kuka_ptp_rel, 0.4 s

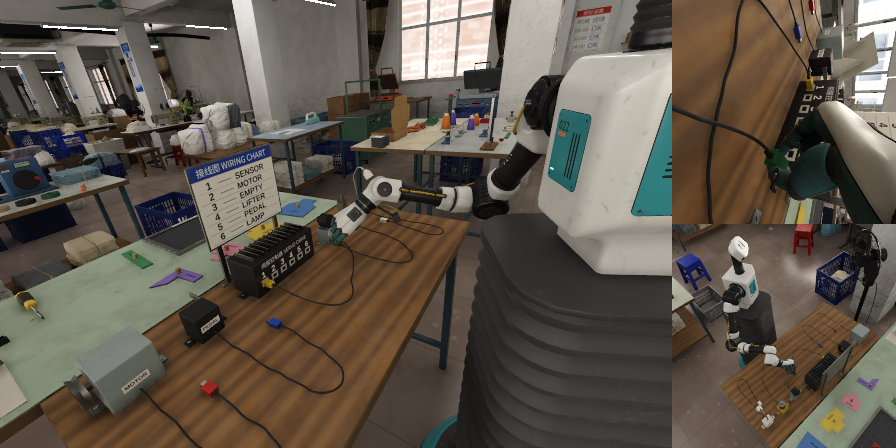R joints 5 34 101 53 -55 -75, 517 -364 68, 56 -27 -79, 42 91 -1, 6, tips 15 31 124, 15 60 125, 6 45 63, -10 43 56, -22 42 51. Torso joints 386. Base. Camera 331 511 563, 19 -88 -43, -98 -17 -9

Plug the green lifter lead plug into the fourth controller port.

PTP_REL {A1 8.21, A2 -15.94, A3 -3.70, A4 -12.92, A5 -7.40, A6 -3.36}
GRIP(0.0)
